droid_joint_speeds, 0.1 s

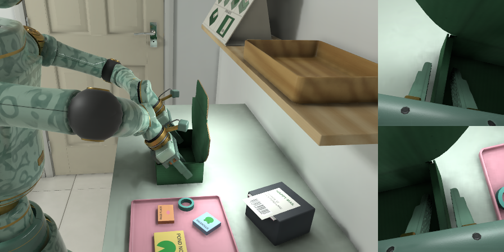R joints 105 26 -117 105 66 -76 120, 586 -106 845, 60 -1 -80, -1 -100 1, 30. L joints 74 29 -79 105 62 -99 104, 586 104 843, 60 0 -80, 1 -100 0, 30. Torso joints 253. Base. Camera 467 -878 1366, 14 89 -43, 99 -14 3

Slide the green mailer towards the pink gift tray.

[0.39, 0.15, 0.11, 0.40, 0.49, -0.27, 0.00, 0.73, 0.33, 0.13, 0.09, 0.39, 0.63, -0.44, 0.19, 0.73, 0.011, 0.000, 0.000, 0.00]
